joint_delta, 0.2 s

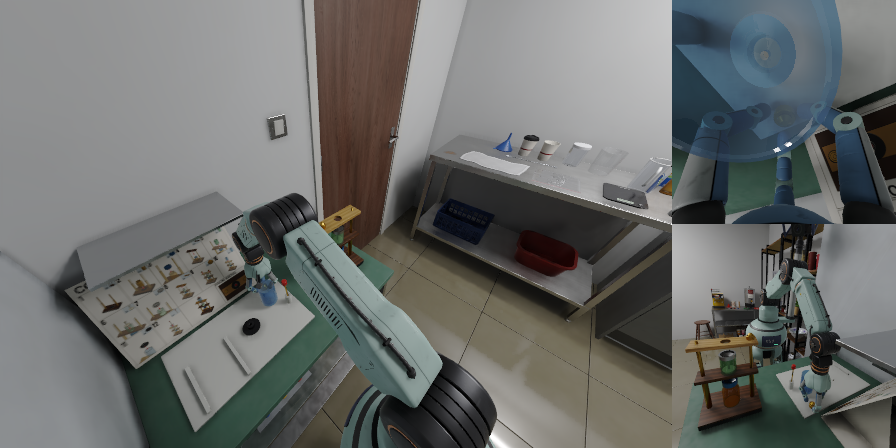R joints -2 59 73 0 44 -36, 615 22 32, 1 0 -100, 79 61 1, 36, tips 0 -26 147, 22 13 147, -22 13 146. Torso joints 319. Base. Camera 33 154 781, 58 -51 -64, -66 -75 0

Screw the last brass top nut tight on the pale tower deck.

R500507496500498500500t500499499i500500500m501500500
